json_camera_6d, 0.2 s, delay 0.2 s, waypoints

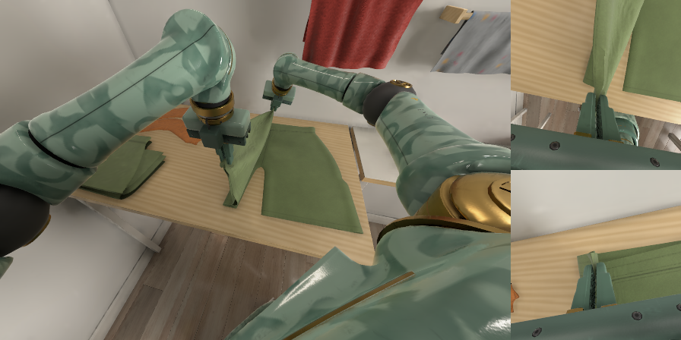R 78 -264 717, -9 20 98, 98 22 4, 4. L -66 -28 392, 2 58 81, 97 17 -15, 4. Base. Head -34 49. Camera 1269, 0 -66 -75
{"right": {"position": [0.078, -0.264, 0.717], "rotation": [0.204, -0.956, 0.209, 0.975, 0.217, 0.042], "gripper": 0.004}, "left": {"position": [-0.066, -0.028, 0.392], "rotation": [0.228, -0.794, 0.563, 0.973, 0.174, -0.149], "gripper": 0.004}, "base": [0.000, 0.000, 0.000], "head": [-0.601, 0.850]}

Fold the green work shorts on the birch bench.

{"right": {"position": [0.077, -0.264, 0.717], "rotation": [0.203, -0.957, 0.208, 0.975, 0.217, 0.043], "gripper": 0.000}, "left": {"position": [-0.066, -0.028, 0.392], "rotation": [0.231, -0.791, 0.566, 0.973, 0.177, -0.149], "gripper": 0.000}, "base": [-0.007, -0.006, 0.000], "head": [-0.600, 0.850]}
